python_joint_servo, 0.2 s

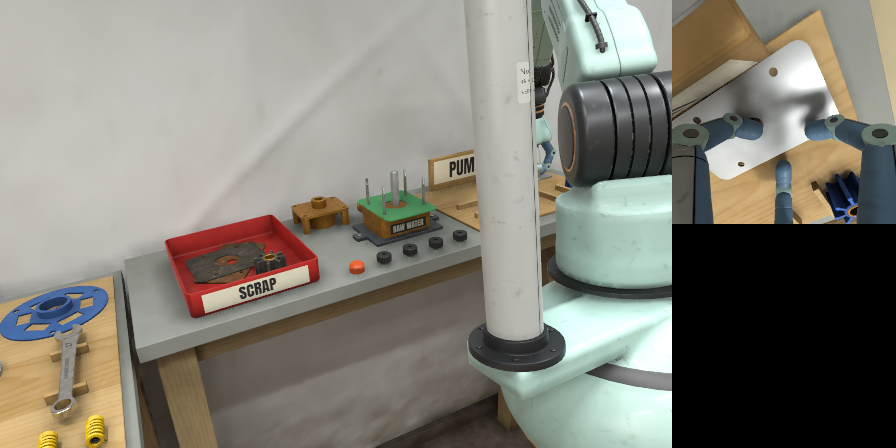R joints 35 46 79 2 47 114, 472 -356 6, 0 -6 -100, -86 -50 3, 48, tips 0 -32 133, 28 16 133, -28 16 132. Torso joints 280. Base. Camera -411 515 408, 86 -35 -38, -41 -91 -9
arm.servo_j([0.607, 0.804, 1.385, 0.037, 0.812, 1.986])
arm.gripper.move(0.048)
arm.move_thumb(0.000, -0.032, 0.133)
arm.move_index(0.028, 0.016, 0.133)
arm.move_middle(-0.028, 0.016, 0.132)
torso.move(0.280)
base.move(0.000, 0.000, 0.000)

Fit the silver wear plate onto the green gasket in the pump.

arm.servo_j([0.599, 0.809, 1.381, 0.025, 0.808, 2.002])
arm.move_index(0.027, 0.016, 0.133)
